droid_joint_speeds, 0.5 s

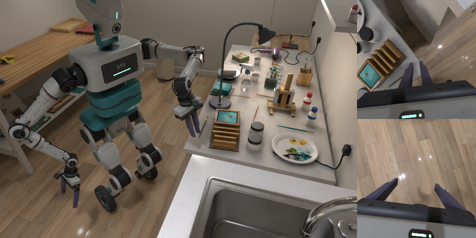R joints -27 53 -52 93 -4 -54 -20, 50 -427 430, 0 -34 -94, -100 0 0, 128. L joints 94 18 -92 82 -100 92 58, 547 88 879, 19 13 -97, -10 -98 -15, 21. Torso joints 288. Base. Camera 1140 -621 1651, -56 57 -60, 72 69 -2

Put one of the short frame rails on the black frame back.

[0.00, 0.00, 0.00, 0.00, 0.00, 0.00, 0.00, 0.00, 0.00, -0.01, 0.00, 0.00, 0.00, 0.00, 0.00, 0.83, 0.000, 0.039, 0.003, 0.313]
